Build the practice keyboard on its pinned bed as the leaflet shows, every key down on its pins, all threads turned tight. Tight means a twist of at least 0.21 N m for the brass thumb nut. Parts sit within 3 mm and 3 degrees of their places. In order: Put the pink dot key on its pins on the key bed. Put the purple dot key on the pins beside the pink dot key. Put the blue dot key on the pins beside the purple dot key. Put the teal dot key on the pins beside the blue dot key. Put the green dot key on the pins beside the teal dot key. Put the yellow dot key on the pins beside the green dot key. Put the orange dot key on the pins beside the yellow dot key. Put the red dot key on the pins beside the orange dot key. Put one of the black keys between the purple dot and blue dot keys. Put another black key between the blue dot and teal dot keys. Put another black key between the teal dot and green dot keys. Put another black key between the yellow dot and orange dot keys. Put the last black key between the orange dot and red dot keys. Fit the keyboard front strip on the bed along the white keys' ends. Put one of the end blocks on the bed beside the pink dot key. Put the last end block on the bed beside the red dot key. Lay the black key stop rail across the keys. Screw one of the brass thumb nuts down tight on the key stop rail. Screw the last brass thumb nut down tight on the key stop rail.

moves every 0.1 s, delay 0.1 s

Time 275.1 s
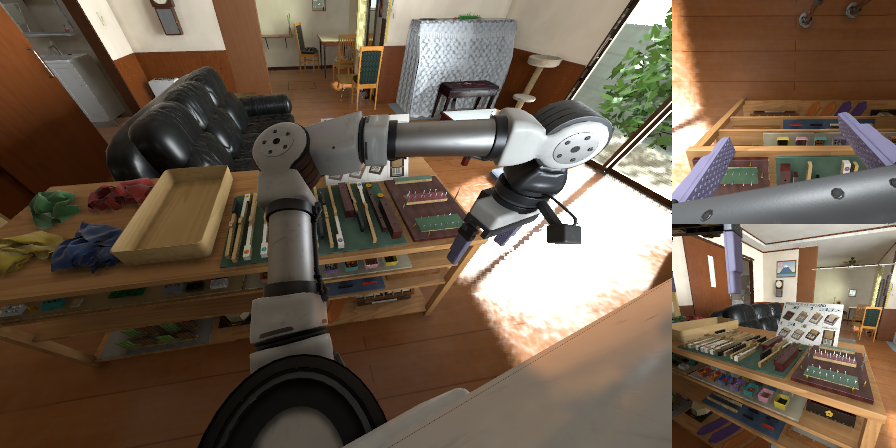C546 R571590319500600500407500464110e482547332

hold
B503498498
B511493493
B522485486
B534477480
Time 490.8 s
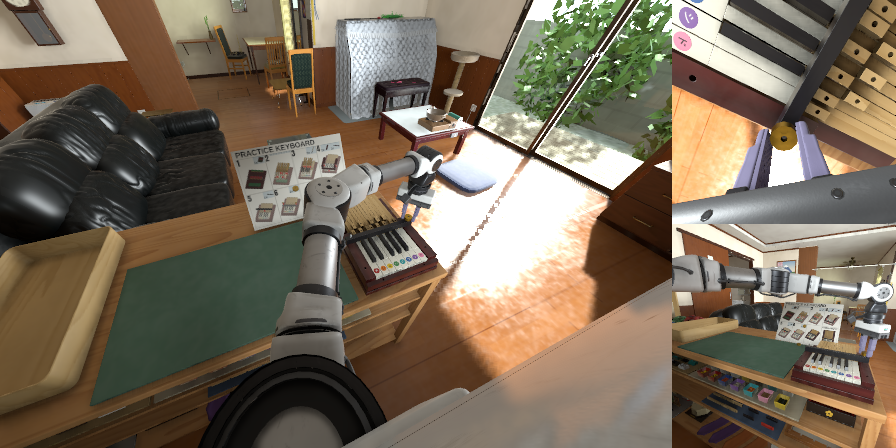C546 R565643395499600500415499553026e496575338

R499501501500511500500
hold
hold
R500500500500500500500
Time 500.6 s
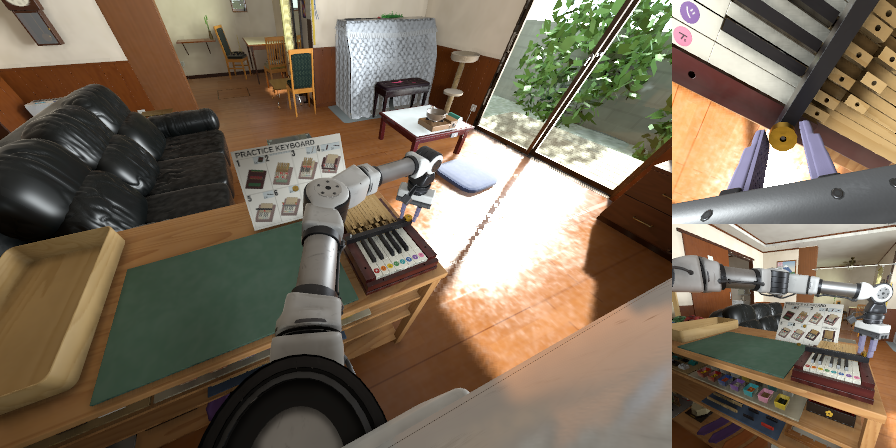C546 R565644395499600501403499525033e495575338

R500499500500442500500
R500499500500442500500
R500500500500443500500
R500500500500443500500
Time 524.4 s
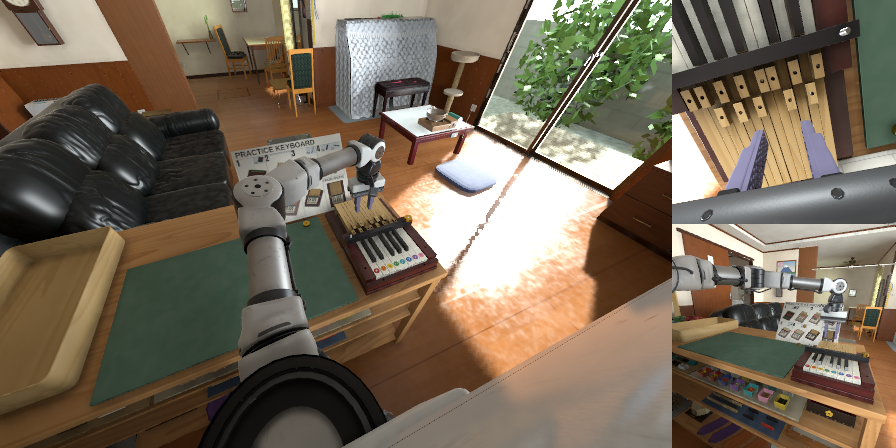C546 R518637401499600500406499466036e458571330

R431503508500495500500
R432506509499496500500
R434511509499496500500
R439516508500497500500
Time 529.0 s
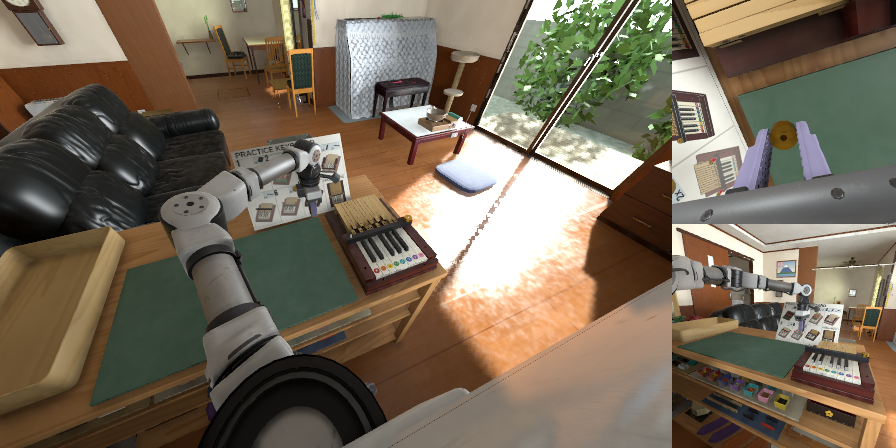C546 R480640400499600500543500410027e439569319

R511495491500465500500
R512496491500466500500
R512497491500466500500
R512497491500465500500
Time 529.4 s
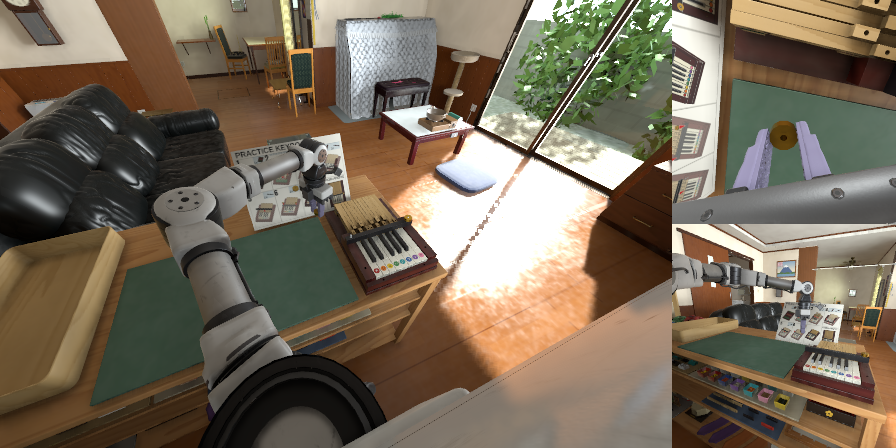C546 R485638396499600500580501440027e439566318

R512498490500465500500
R513499490500465500500
R513499491500465500500
R513499491500465500500
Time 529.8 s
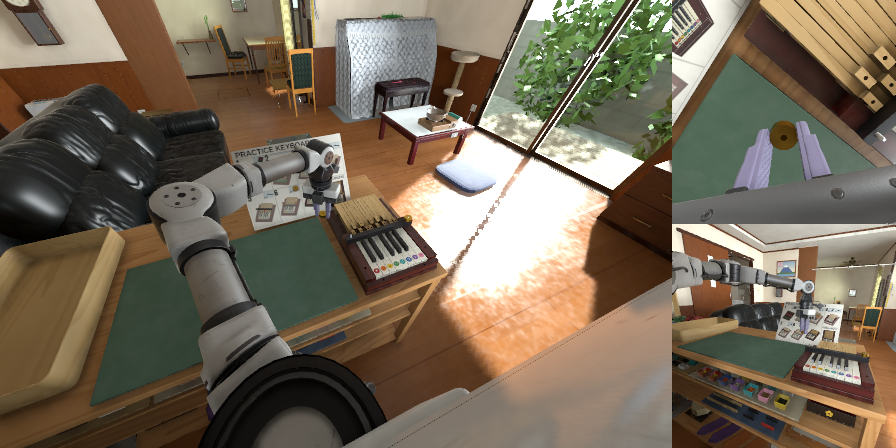C546 R490637392499600500599501485027e439563318

R512499491500466500500
R512500490500466500500
R513500490500465500500e502497501
R513500490500465500500
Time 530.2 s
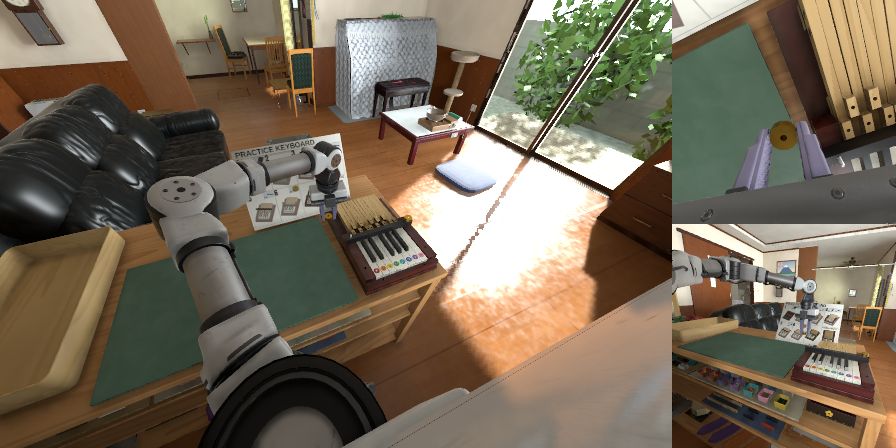C546 R495637388499600500595501532027e440561318

R514500490500465500500
R514500489500465500500
R514500489500465500500
R514500489500466500500
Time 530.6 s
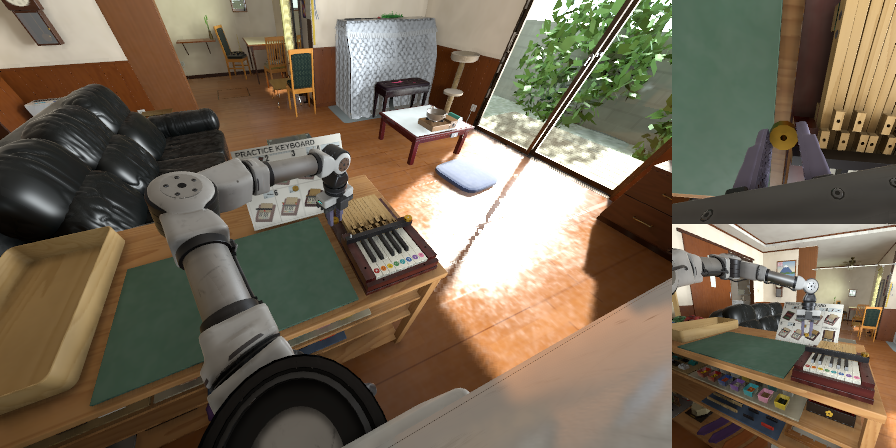C546 R501637384499600500568500573027e441558318

R515500489500466500500
R517500488500465500500
R518500487500465500500
R518500486500466500500
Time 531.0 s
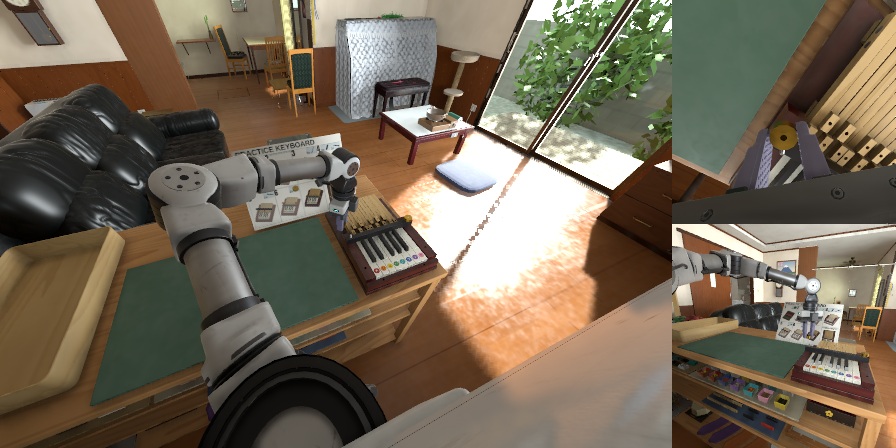C546 R508637379499600500520500598027e444555319

R515503488500472500500
R511504491500480500500
R506503495500489500500
hold
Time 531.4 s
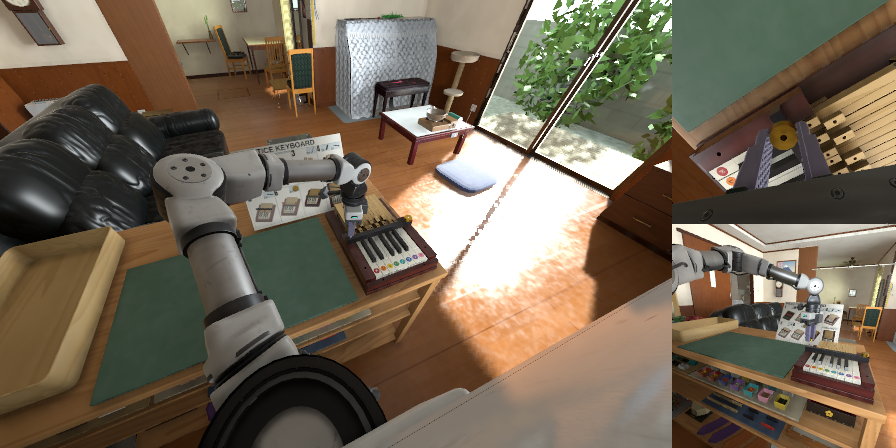C546 R513638375499600500490500599027e446552320

hold
hold
R500501500500499500500
R500502500499498500500
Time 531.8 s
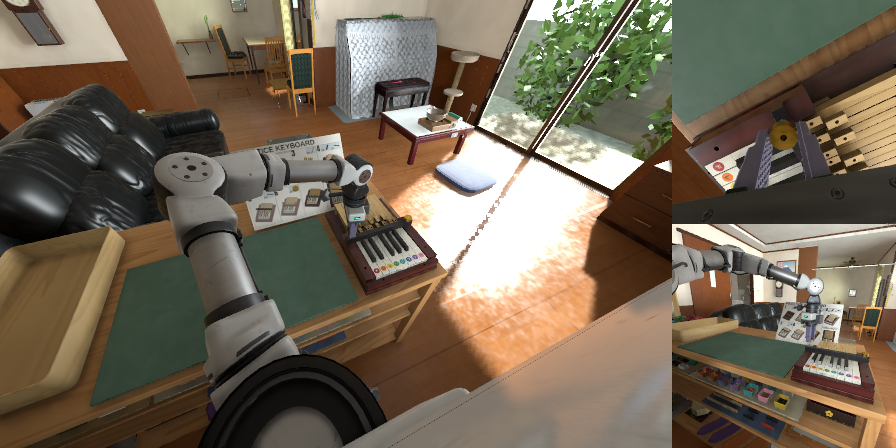C546 R513638375499600500489500599027e446552320

R500503500499498500500
R500504501
R500505501
R500506500
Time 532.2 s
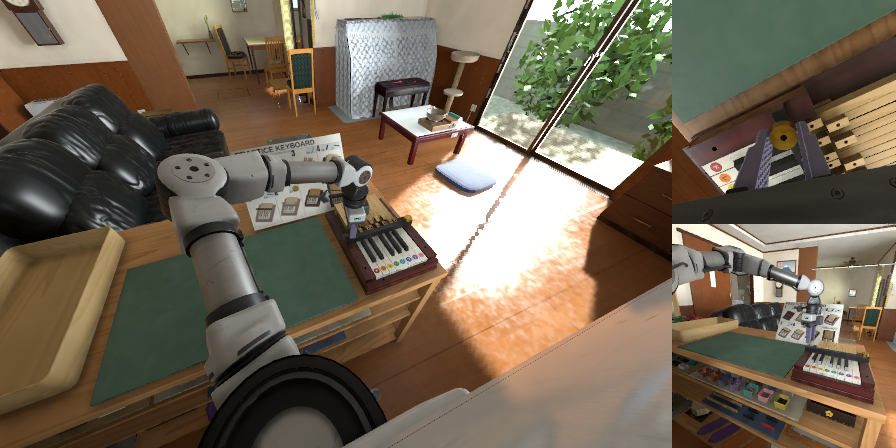C546 R513640375499600499487501599027e446554320

R500506500
R500505500
R500505500
R500505500
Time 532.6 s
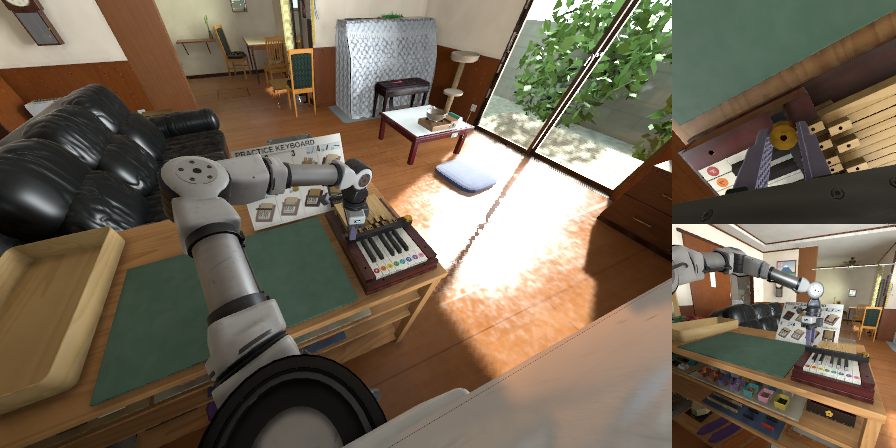C546 R513642375499600499487501599027e446555321

R500505500
hold
hold
R500502501500522500500
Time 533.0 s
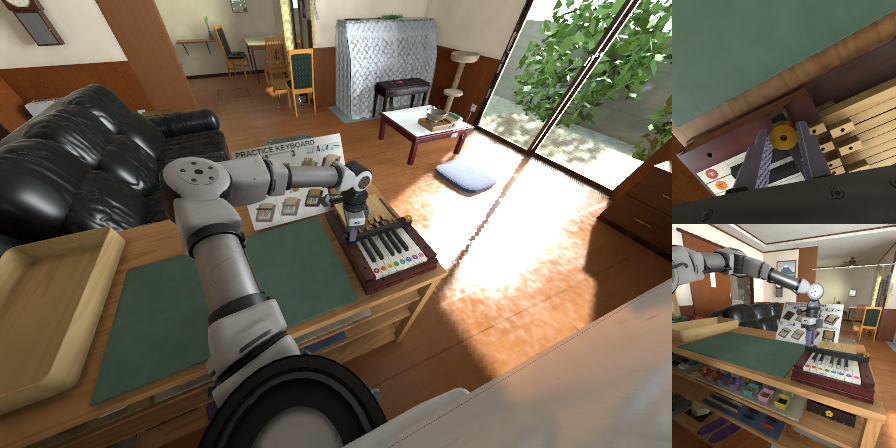C546 R513643375499600499489501599027e446555321

R500502501500544499500
R500502501500556499500
R500502501500557499500
R500501501500558500500
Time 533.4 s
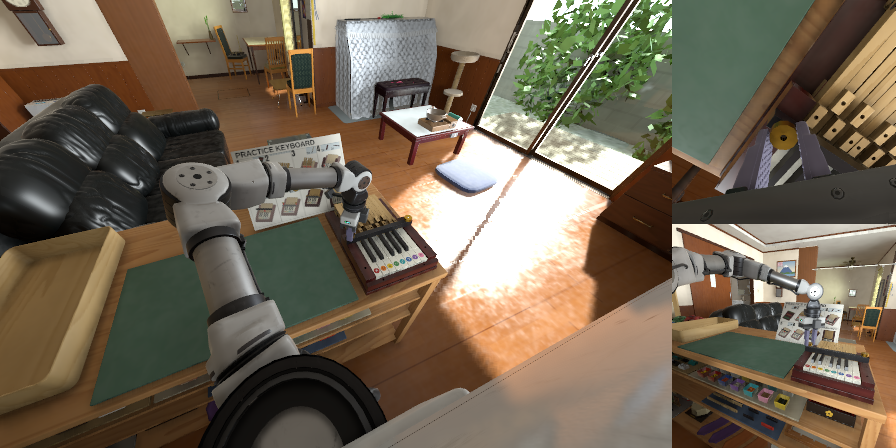C546 R513643375499600499552501585027e445558321

R500501502500558500500
R500501502500558499500
R500501502500557500500
R501501502500557500500
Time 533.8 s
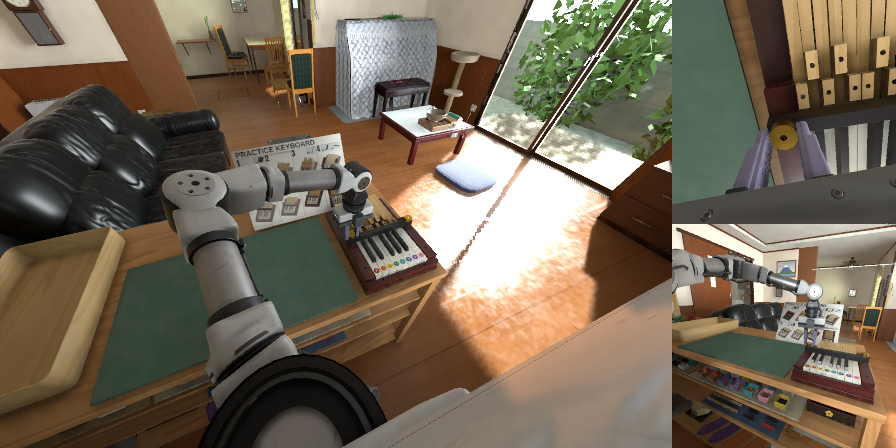C546 R513643375499600500599501513027e444561321

R501501502500558500500
R501501502500558500500
R501501502500558499500
R501501502500558499500
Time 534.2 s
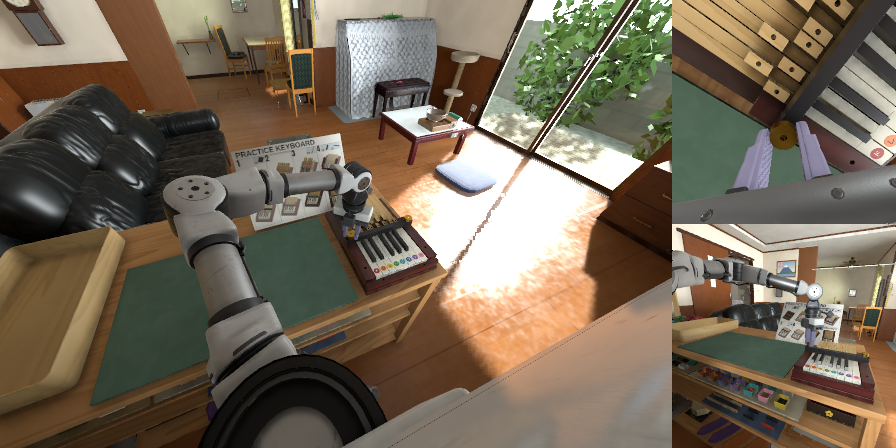C546 R513643375499600500579501438027e443564321

R502501502500558499500
R502501502500558499500
R502501502500558499500
R502501502499558499500
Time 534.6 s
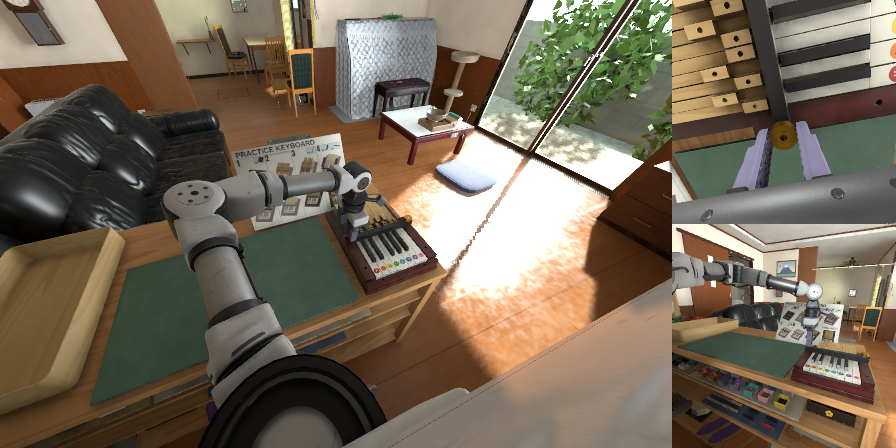C546 R513643375499600500520500402027e442566321

R502501502499557500500
R502501501500557500500
R502501501500558499500
R502501501499558499500
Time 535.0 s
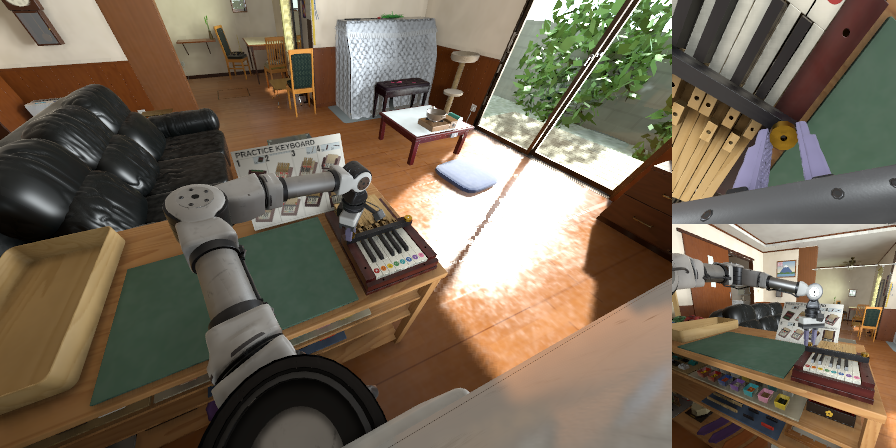C546 R513643375499600500444499417027e442568321

R502501501499558499500
R502501501500558499500
R502501500500558500500
R501501500500558500500
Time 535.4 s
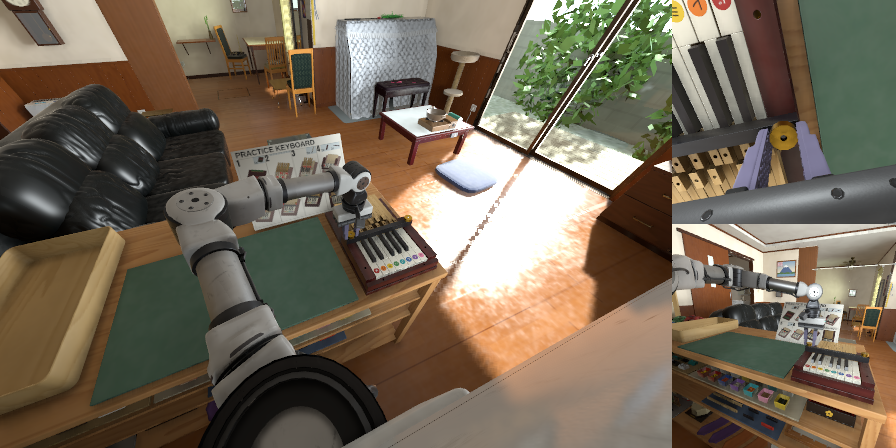C546 R513643375499600500402499482027e442569321

R501501500499558500500
R501501500499557500500
R501501500499553500500
R501501500500535500500
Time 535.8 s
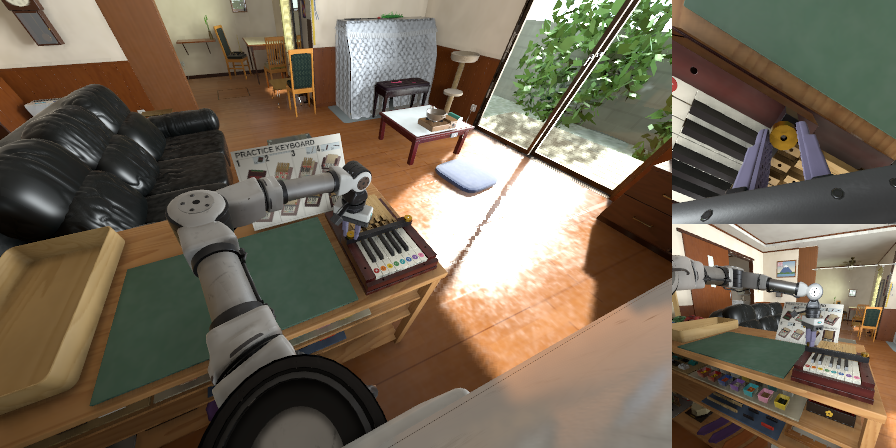C546 R513643375499600500417499556027e442571321

R500501500500515500500
hold
hold
R500501501500500500510
R500501501500500500507
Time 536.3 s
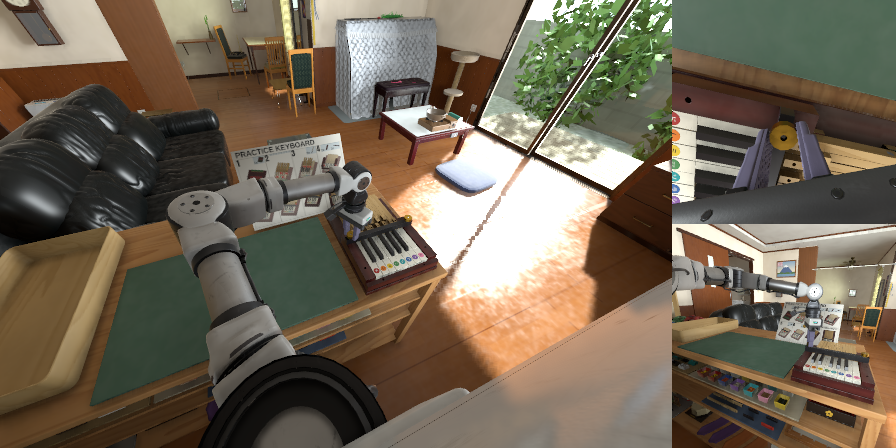C546 R513643375499600500426499567027e442571321

hold
R500501500
R500500500500496500500
R500500500500477500500
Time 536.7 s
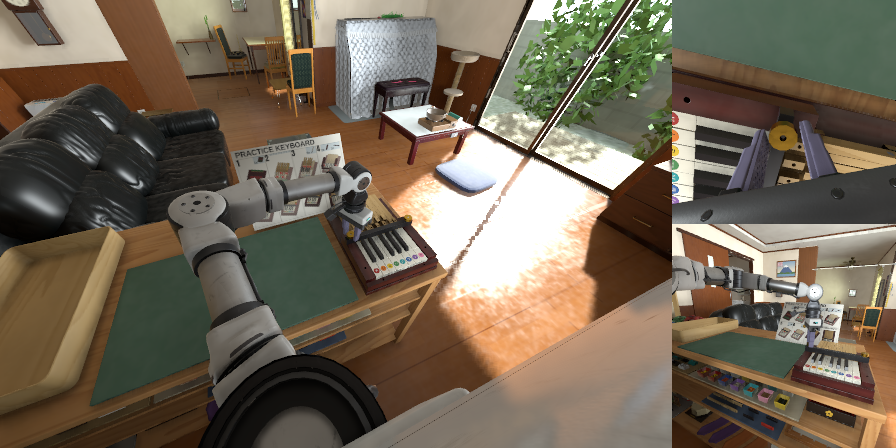C546 R513644375499600500425499566034e442571321

R500500500500457500500
R500500500500445500500
R500500500501443500500
R500500500501442500500
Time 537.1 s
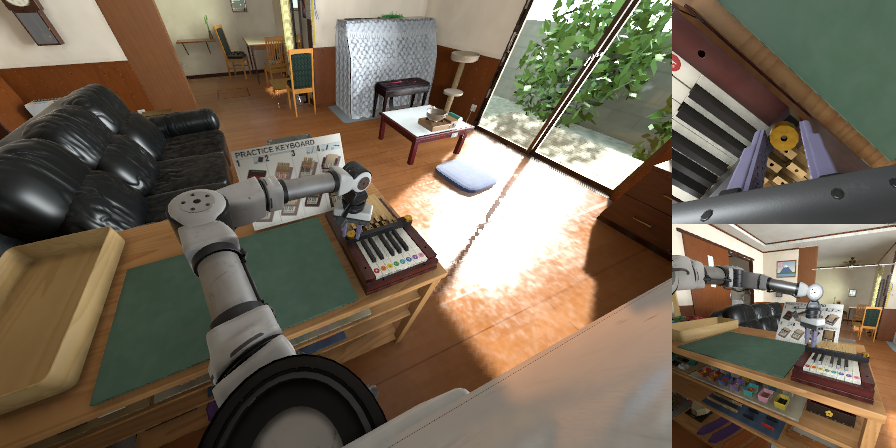C546 R513644375499600500400499504034e442570321

R500500500500443500500
R500499500500443500500
R500499500500442500500e500499500
R500500500501442500500
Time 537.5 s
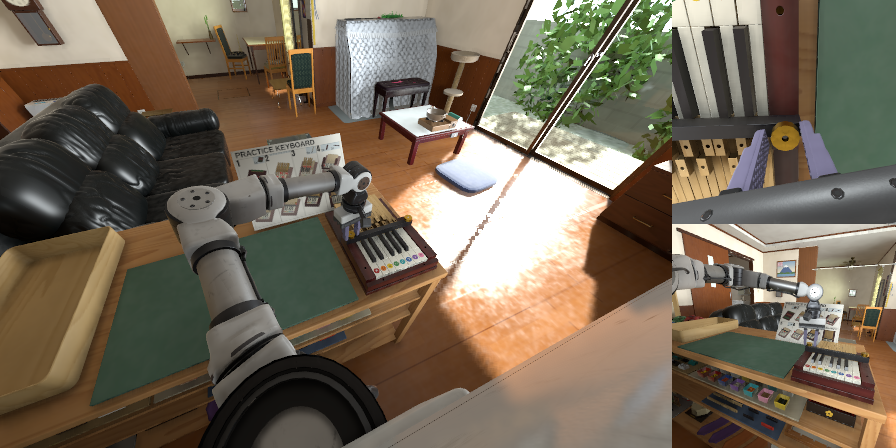C546 R513643375499600500428499431034e442568321

R500501500501442500500
R500500500501443500500
R501500500500443500500
R500500500500443500500
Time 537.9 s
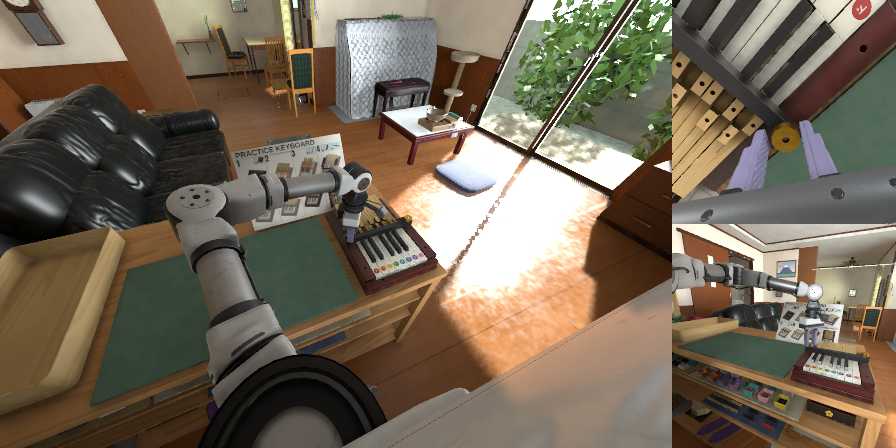C546 R513644375499600500500500400034e442567321

R500500500500442500500
R500499500501442500500
R500500500501442500500
R500500500500443500500
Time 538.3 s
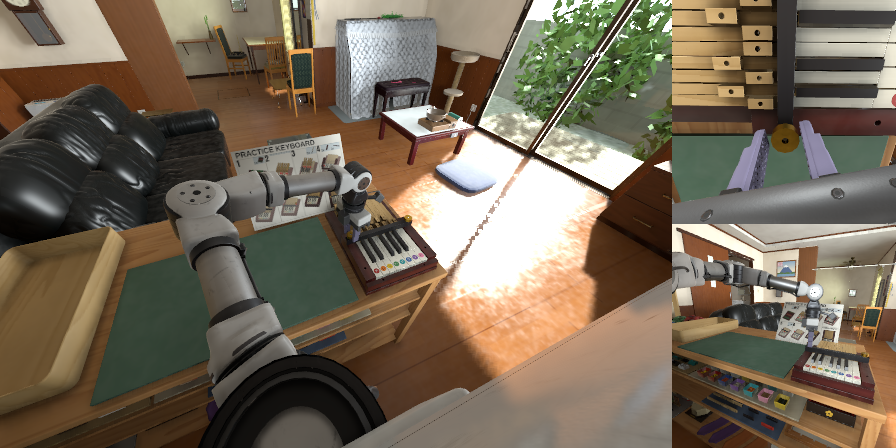C546 R513644375499600500572501431034e443565321

R500500500500443500500
R500500500500443500500
R500500499501442500500
R500500500501442500500e500496499
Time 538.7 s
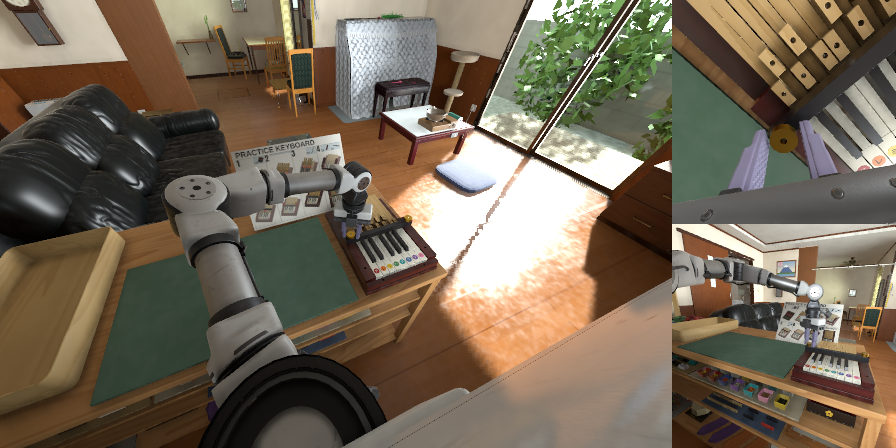C546 R513644375499600500600501504034e444562321

R500500500500442500500
R500500500500443500500
R500499500500443501500
R501499500500443500500
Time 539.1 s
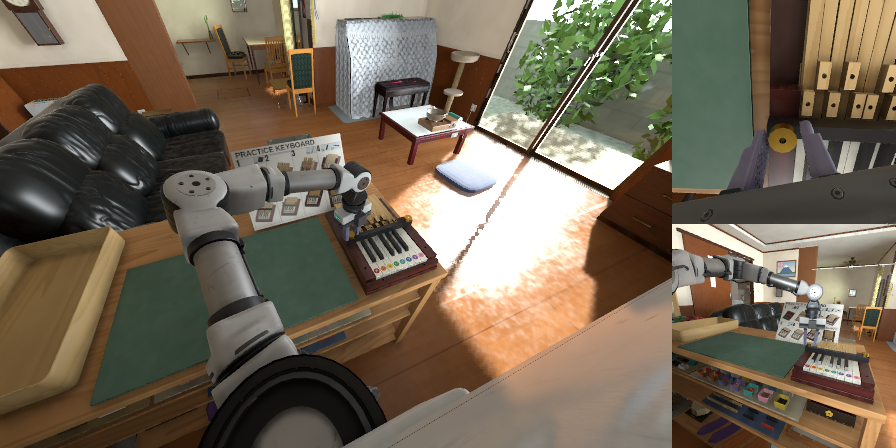C546 R513643375499600500558501581034e444560321

R500500500500446500500
R499501500500464500500
R500500500
hold
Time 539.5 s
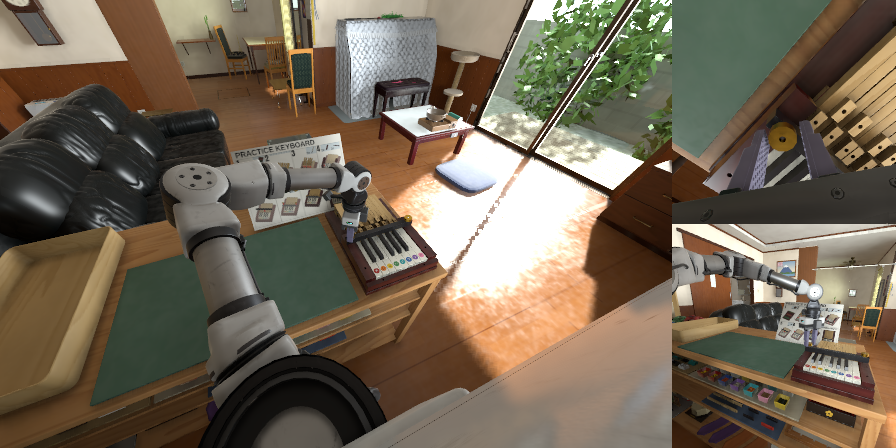C546 R513643375500600500520501598034e445558321

R500500500500500500489
R500500500
hold
hold
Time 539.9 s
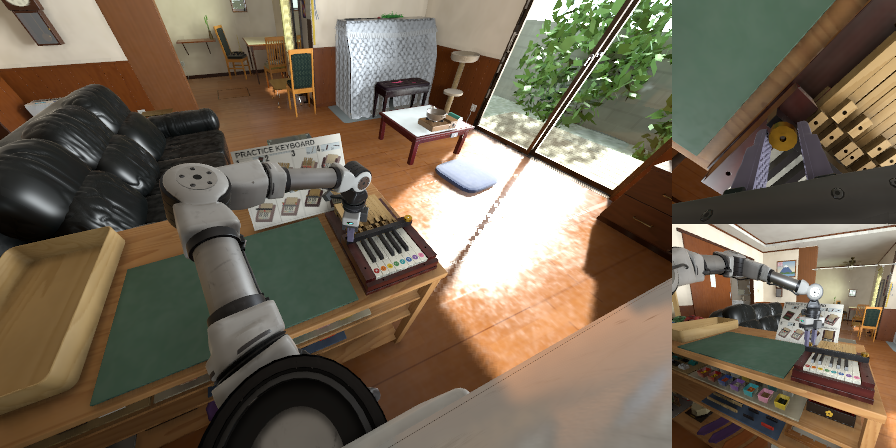C546 R513643375499600499520501598027e445557321

hold
hold
R500500501500523500495
R500500501500545500500
R500500501500557500500
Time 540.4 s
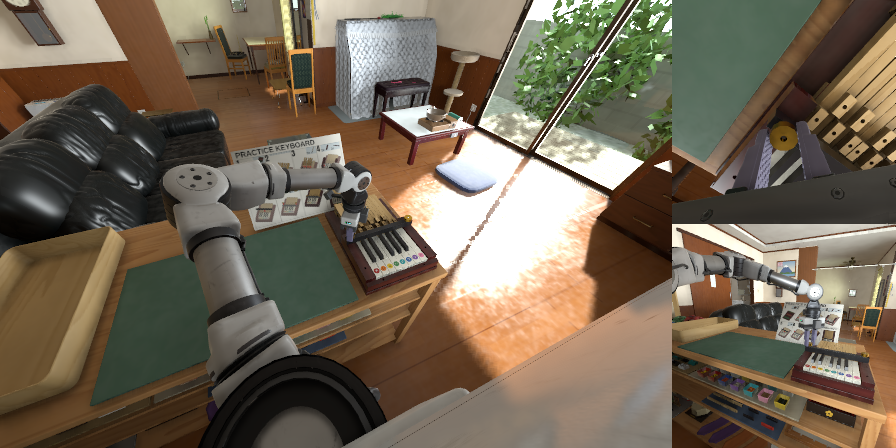C546 R513643375499600499556501583027e445559321

R500500501500558500500
R500500502500559499500
R501500502500559499500
R501500502500558500500
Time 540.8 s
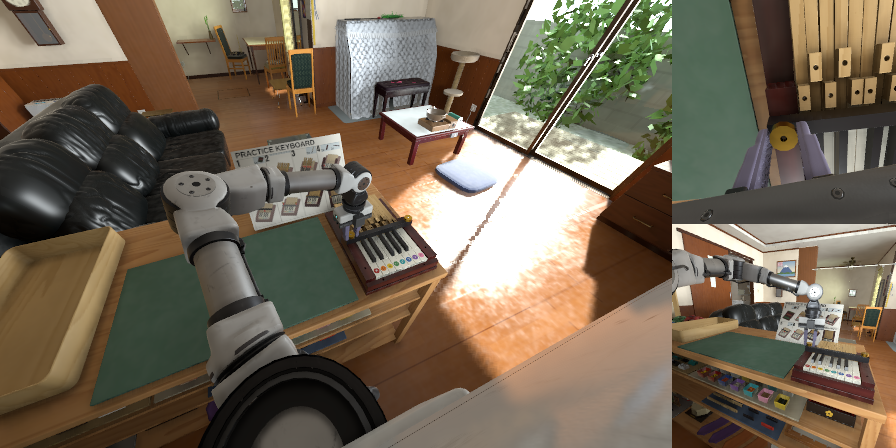C546 R513644375499600499599501517027e444562321

R501500502500558500500
R501500502500559499500
R501500502500559499500
R501500502500559499500
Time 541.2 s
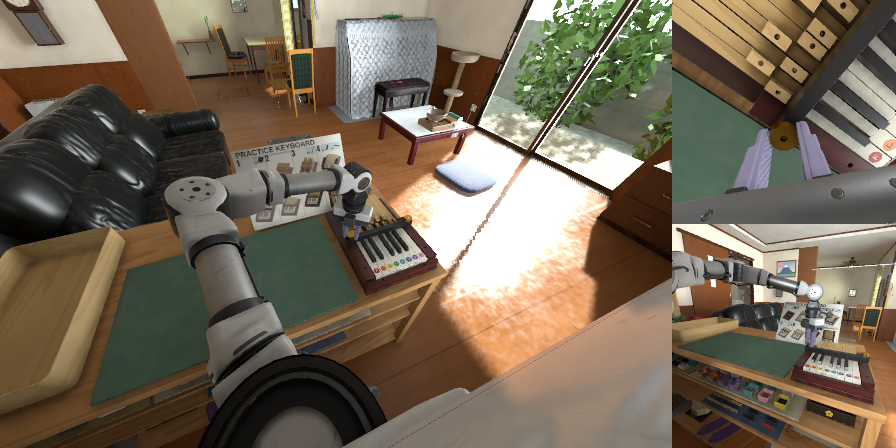C546 R513644375499600499581501441027e443564321

R501500502500558499500
R502500502500558499500
R502500502500559499500
R502500502500559499500
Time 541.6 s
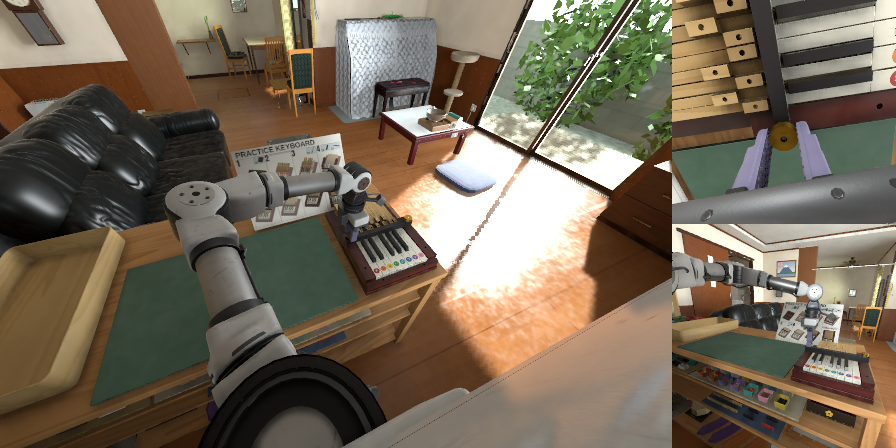C546 R513644375499600499523500403027e443567321

R501500501500559499500
R501500501500558499500
R501500501500558499500
R501500501500559499500
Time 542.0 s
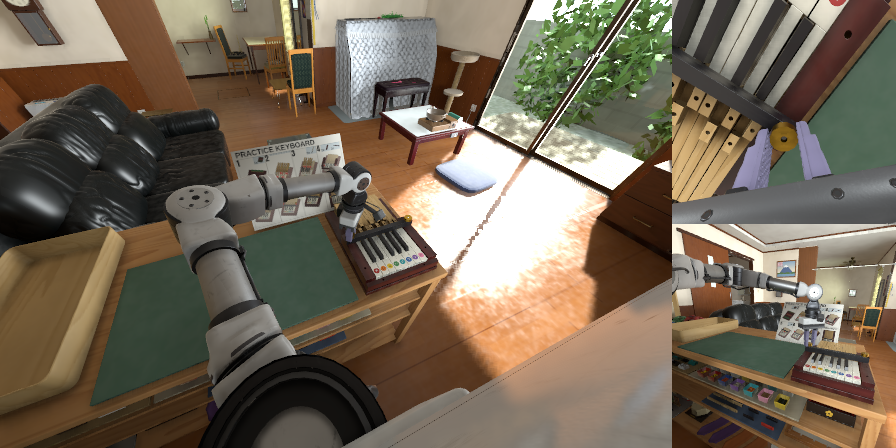C546 R513644375499600500446499416027e442568321

R501500501500559500500
R501500501500559500500
R501500501500558500500
R501500501500558500500
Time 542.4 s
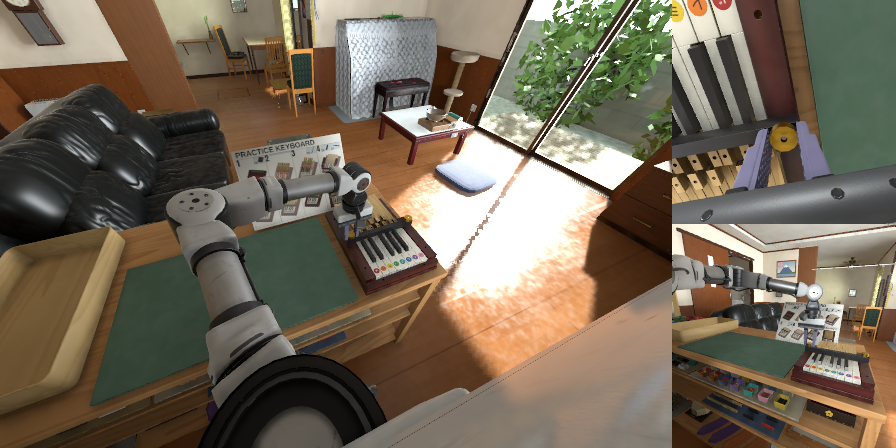C546 R513644375499600500402499481027e442570321

R501500501500559500500
R501500501499559500500
R501500501499555500500
R501500501500536500500
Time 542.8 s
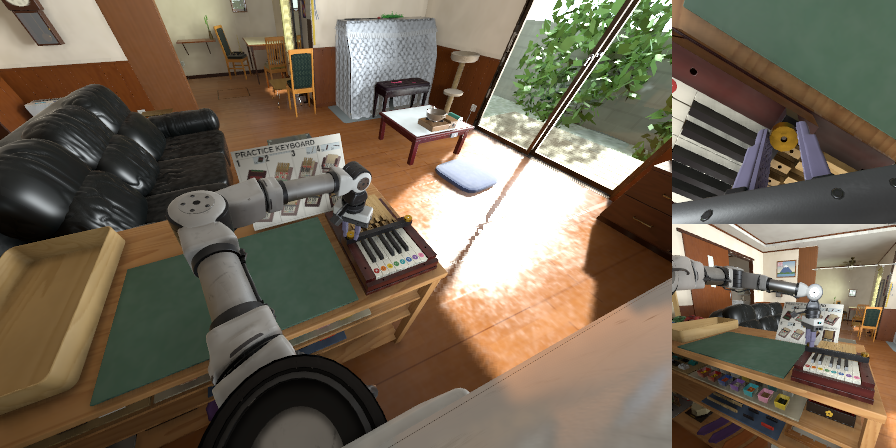C546 R513644375499600499418500557027e442571321

hold
R501500501500504499500
hold
hold
